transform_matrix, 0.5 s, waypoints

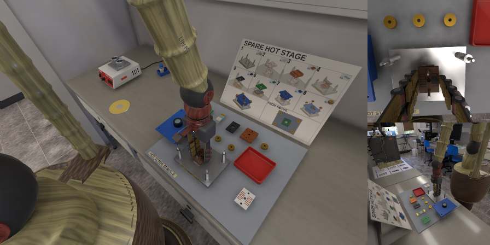R 249 344 67, 0 0 -100, 87 -50 0, 41. Base. Camera 335 0 615, -25 64 -73, 96 25 -10
matrix: 0.500 0.866 0.004 0.249 0.866 -0.500 -0.001 0.344 0.001 0.004 -1.000 0.067; gripper: 0.041
base: 0.000 0.000 0.000

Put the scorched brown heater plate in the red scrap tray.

matrix: 0.500 0.866 0.005 0.273 0.866 -0.500 -0.003 0.346 0.000 0.006 -1.000 0.128; gripper: 0.037
